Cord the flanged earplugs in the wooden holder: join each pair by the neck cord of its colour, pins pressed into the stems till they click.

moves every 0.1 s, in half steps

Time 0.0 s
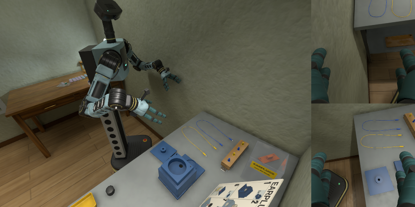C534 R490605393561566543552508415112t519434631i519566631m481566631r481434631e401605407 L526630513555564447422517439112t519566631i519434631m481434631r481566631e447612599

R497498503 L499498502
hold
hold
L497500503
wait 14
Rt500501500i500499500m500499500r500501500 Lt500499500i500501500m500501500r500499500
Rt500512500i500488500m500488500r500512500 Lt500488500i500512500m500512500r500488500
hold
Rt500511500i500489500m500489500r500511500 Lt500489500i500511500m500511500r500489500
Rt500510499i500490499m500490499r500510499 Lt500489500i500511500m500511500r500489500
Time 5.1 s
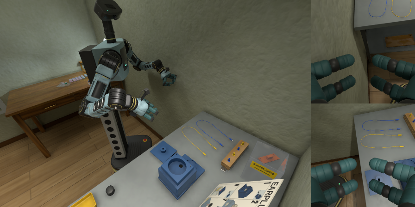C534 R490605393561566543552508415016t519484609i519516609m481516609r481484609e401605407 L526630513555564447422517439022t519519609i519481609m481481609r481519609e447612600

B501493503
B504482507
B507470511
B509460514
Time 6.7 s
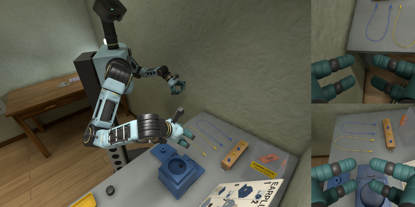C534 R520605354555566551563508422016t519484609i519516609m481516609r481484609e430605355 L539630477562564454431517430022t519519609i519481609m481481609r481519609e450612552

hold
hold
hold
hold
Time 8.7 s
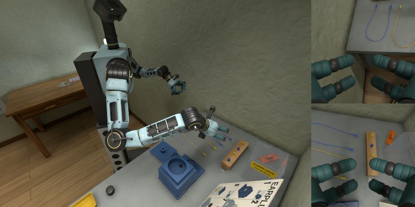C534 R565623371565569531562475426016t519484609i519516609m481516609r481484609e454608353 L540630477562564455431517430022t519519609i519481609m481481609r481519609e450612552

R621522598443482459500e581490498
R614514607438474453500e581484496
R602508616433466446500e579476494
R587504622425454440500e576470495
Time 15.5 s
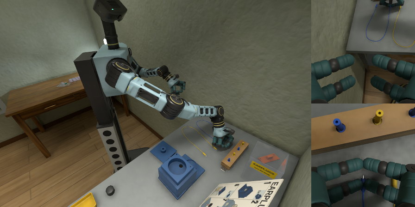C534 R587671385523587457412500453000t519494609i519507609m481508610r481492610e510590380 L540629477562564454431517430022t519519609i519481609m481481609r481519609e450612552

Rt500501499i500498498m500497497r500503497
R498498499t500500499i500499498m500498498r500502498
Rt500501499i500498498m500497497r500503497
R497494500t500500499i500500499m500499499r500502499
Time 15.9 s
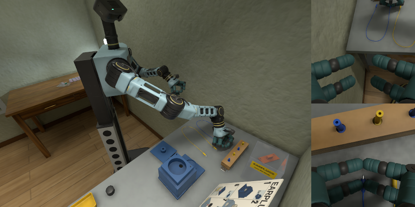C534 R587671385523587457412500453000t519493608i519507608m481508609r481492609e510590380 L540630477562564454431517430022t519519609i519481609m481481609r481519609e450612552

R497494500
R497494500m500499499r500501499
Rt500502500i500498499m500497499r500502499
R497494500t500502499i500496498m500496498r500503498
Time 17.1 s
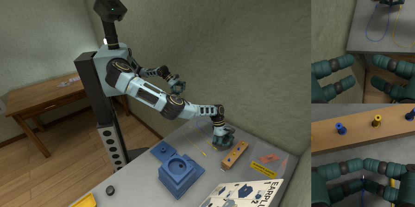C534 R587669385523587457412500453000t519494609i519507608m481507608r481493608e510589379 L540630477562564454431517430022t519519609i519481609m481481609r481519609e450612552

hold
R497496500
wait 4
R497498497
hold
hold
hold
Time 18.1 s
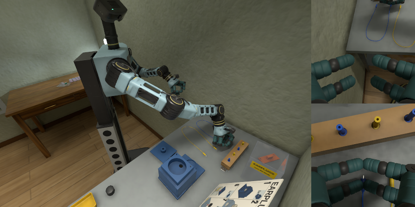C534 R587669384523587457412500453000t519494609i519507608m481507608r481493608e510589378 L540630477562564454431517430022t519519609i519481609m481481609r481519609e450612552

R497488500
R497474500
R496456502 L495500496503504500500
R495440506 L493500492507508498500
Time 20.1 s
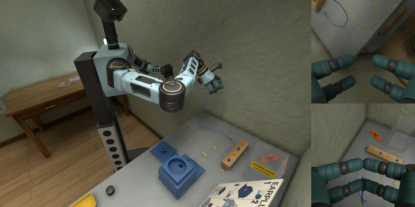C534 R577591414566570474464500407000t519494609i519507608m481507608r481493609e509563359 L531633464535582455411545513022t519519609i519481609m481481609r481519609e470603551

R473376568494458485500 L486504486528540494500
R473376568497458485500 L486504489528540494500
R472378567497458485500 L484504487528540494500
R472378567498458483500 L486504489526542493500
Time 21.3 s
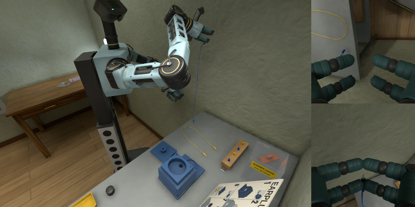C534 R565532447582549528532500405000t519494609i519507608m481507608r481493609e513545366 L526635458521595477450530581022t519519609i519481609m481481609r481519609e485593541

R476412545504470488500 L488504490526540493500
R479426539503474490500 L490502490526540493500
R483444530505480491500 L490502490526540493500
R487458523503484493500 L489502488528540494500
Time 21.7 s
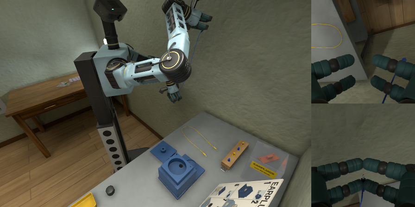C534 R561520454580544541546500411000t519494609i519507608m481507608r481493609e513541370 L524636457521597487471519594022t519519609i519481609m481481609r481519609e489590537

R490474515 L489500486528540491500
L489502486526540493500
L488500480523534493500
L488500477519528495500
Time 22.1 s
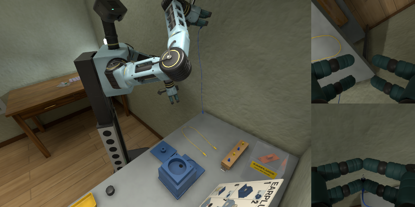C534 R561517455579542545550500413000t519494609i519507608m481507608r481493609e514540370 L523636455523597496492505600022t519519609i519481609m481481609r481519609e493587531

L485500470513518497500
R497498500 L485500467
L487500474
hold
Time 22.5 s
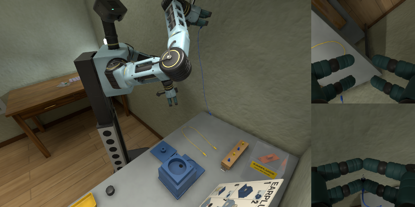C534 R561516455579542545550500413000t519494609i519507608m481507608r481493609e514540370 L521637450524597500500500600022t519519609i519481609m481481609r481519609e494587525

hold
hold
hold
hold
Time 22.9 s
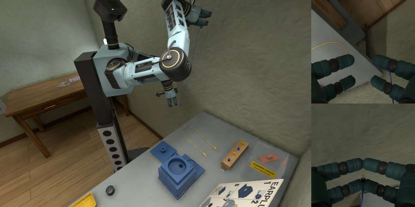C534 R561516455579542545550500413000t519494609i519507608m481507608r481493609e514540370 L520637449524597500500500600022t519519609i519481609m481481609r481519609e495587524

hold
hold
R496500505
hold
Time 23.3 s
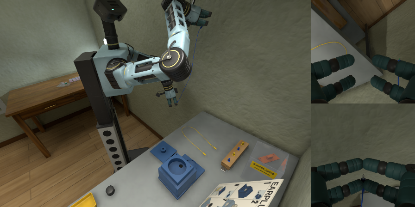C534 R561516455579542545550500413000t519494609i519507608m481507608r481493609e514540370 L520637449524597500500500600022t519519609i519481609m481481609r481519609e495587524

hold
hold
hold
hold
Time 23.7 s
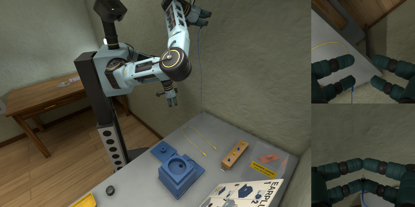C534 R561517455579542545550500413000t519494609i519507608m481507608r481493609e514540371 L520637449524597500500500600022t519519609i519481609m481481609r481519609e494587524

hold
hold
hold
hold
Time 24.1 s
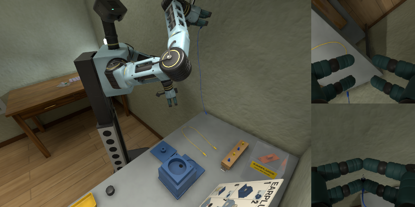C534 R561517455579542545550500413000t519494609i519507608m481507608r481493609e514540371 L520637449524597500500500600022t519519609i519481609m481481609r481519609e494587524

hold
hold
hold
hold
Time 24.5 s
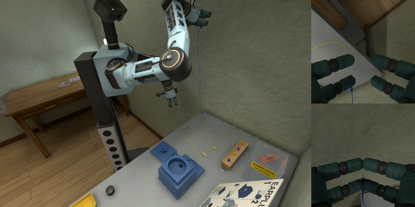C534 R561517455579542545550500413000t519494609i519507608m481507608r481493609e514540371 L520637449524597500500500600022t519519609i519481609m481481609r481519609e494587524

hold
hold
hold
hold
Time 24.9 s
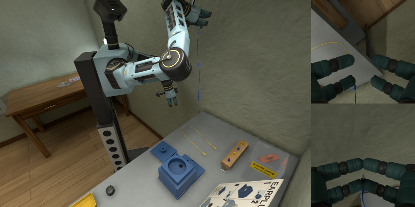C534 R561517455579542545550500413000t519494609i519507608m481507608r481493609e514540371 L520637449524597500500500600022t519519609i519481609m481481609r481519609e494587524

hold
hold
hold
hold
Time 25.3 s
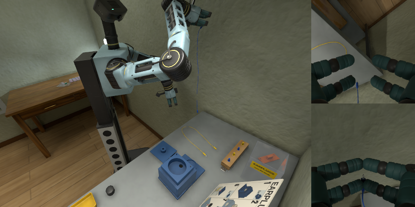C534 R561517455579542545550500413000t519494609i519507608m481507608r481493609e514540371 L520637449524597500500500600022t519519609i519481609m481481609r481519609e494587524

hold
hold
hold
hold
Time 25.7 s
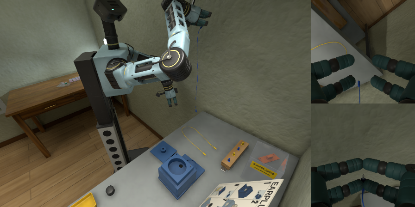C534 R561517455579542545550500413000t519494609i519507608m481507608r481493609e514540371 L520637449524597500500500600022t519519609i519481609m481481609r481519609e494587524

hold
hold
hold
hold
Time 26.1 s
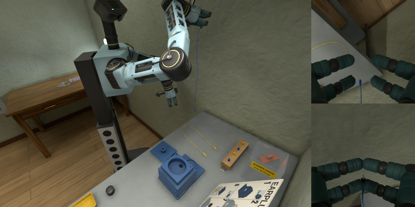C534 R561517455579542545550500413000t519494609i519507608m481507608r481493609e514540371 L520637449524597500500500600022t519519609i519481609m481481609r481519609e494587524

hold
hold
hold
hold
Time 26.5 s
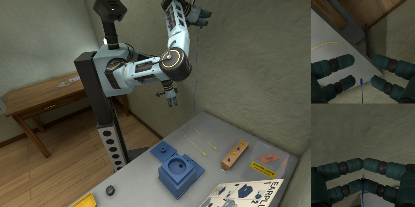C534 R561517455579542545550500413000t519494609i519507608m481507608r481493609e514540371 L520637449524597500500500600022t519519609i519481609m481481609r481519609e494587524

hold
hold
Rt500500499i500499499
hold
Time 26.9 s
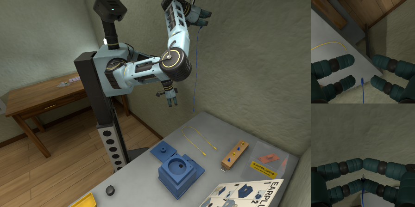C534 R561517455579542545550500413000t519493609i519507608m481507608r481493609e514540371 L520637449524597500500500600022t519519609i519481609m481481609r481519609e494587524

Rt500501499i500498499
hold
hold
Rt500501500
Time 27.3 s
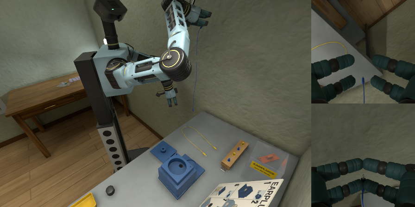C534 R561517455579542545550500413000t519493608i519506608m481507608r481493609e514540371 L520637449524597500500500600022t519519609i519481609m481481609r481519609e494587524

hold
hold
hold
hold
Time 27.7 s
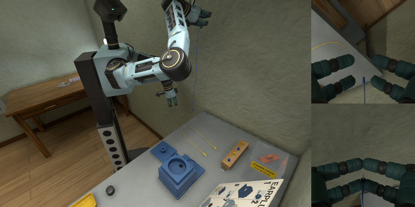C534 R561517455579542545550500413000t519493609i519506608m481507608r481493609e514540371 L520637449524597500500500600022t519519609i519481609m481481609r481519609e494587524

hold
hold
hold
hold
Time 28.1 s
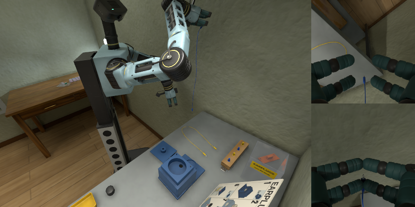C534 R561517455579542545550500413000t519493609i519506609m481507608r481493609e514540371 L520637449524597500500500600022t519519609i519481609m481481609r481519609e494587524

hold
hold
hold
hold
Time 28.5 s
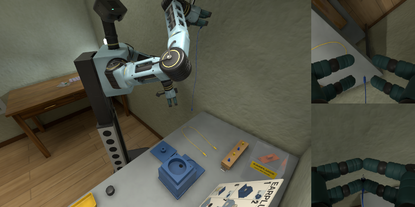C534 R561517455579542545550500413000t519493609i519506609m481507608r481493609e514540371 L520637449524597500500500600022t519519609i519481609m481481609r481519609e494587524

hold
L513508503
L530518504
L556530504500500497500
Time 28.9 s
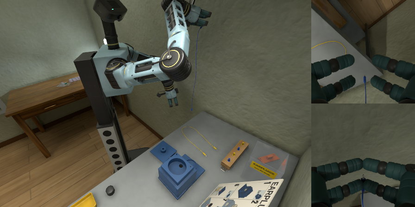C534 R561517455579542545550500413000t519493609i519506609m481507608r481493609e514540371 L522638449524597500500500600022t519519609i519481609m481481609r481519609e495587524

L573540505
L586546508498500496500
L589548508
L585542507498500496500
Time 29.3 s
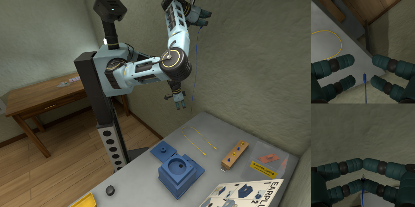C534 R561517455579542545550500413000t519493609i519506609m481507608r481493609e514540371 L535645450524597500500500600022t519519609i519481609m481481609r481519609e495587521

L576534505498500496500
L562524503
L546516504498500496500
L529508503
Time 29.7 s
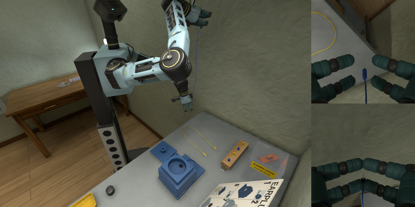C534 R561517455579542545550500413000t519493609i519506609m481507608r481493609e514540371 L546650450525597500500500600022t519519609i519481609m481481609r481519609e495587517

hold
hold
hold
hold
L493498502
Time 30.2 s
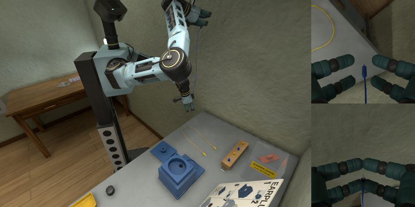C534 R561517455579542545550500413000t519493609i519506609m481507608r481493609e514540371 L549650450526597499500501600022t519519609i519481609m481481609r481519609e495587516

L491498505t500495500i500505500m500505500r500495500
L491498505
Lt500495500i500505500m500505500r500495500
Lt500495500i500505500m500505500r500495500
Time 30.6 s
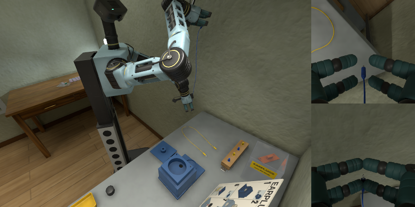C534 R561517455579542545550500413000t519493609i519506609m481507608r481493609e514540371 L548650451526596499500501600013t519514609i519485609m481485609r481515609e495587517

Lt500495500i500505500m500505500r500495500
Lt500495500i500505500m500505500r500495500
Lt500495500i500505500m500505500r500495500
Lt500495500i500505500m500505500r500495500
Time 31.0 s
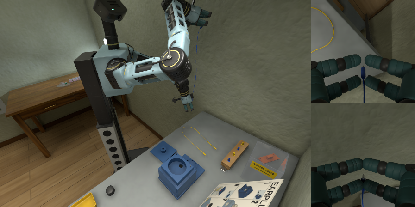C534 R561517455579542545550500413000t519493609i519506609m481507608r481493609e514540371 L548650451526596499500501600002t519509609i519490609m481490609r481510609e495587517

Lt500495500i500505500m500505500r500495500
Lt500495500i500505500m500505500r500495500
Lt500495500i500505500m500505500r500495500
Lt500495499i500506499m500504499r500494499
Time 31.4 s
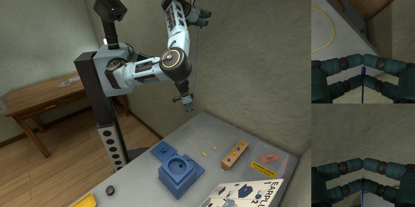C534 R561517455579542545550500413000t519493609i519506609m481507608r481493609e514540371 L548650451526596499500501600000t519505611i519493611m481494611r481506611e495587517

Li500507498m500501498r500499498
Lt500496497i500505496m500505496r500495496
Lt500495496i500507494m500507495r500493495
Lt500495495r500493495
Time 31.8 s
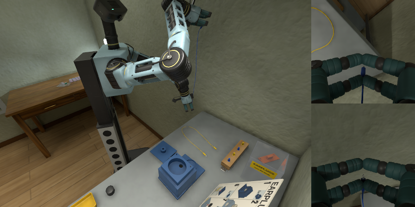C534 R561517455579542545550500413000t519493609i519506609m481507608r481493609e514540371 L548650451526596499500501600000t519504611i519493612m481494611r481506611e495587517

hold
Lm500507495
hold
Li500507495
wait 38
R496502499499502502500 L497484500
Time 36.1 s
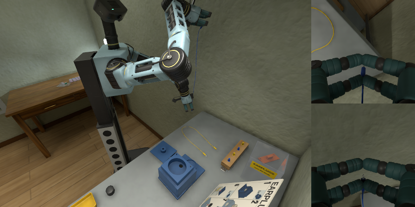C534 R561517455579542545550500413000t519493609i519506609m481507608r481493609e514540371 L548650451526596499500501600000t519504610i519493611m481494611r481506611e495587517

R493506497499504504500 L497468500
R488514493498506506500 L499444502e511474509
R485520490495508509500 L499426504e515466510
R483528486494510511500 L506404515e518454519
